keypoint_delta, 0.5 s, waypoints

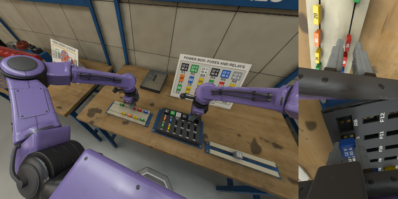R 247 542 312, 0 100 0, -35 0 -94, 27. L -106 563 405, 0 100 0, 34 0 94, 22. Base. Head 22 51. Camera 623, 0 78 63, 100 0 0

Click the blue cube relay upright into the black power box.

R500530500490500474509500525 L500501500 B500500500
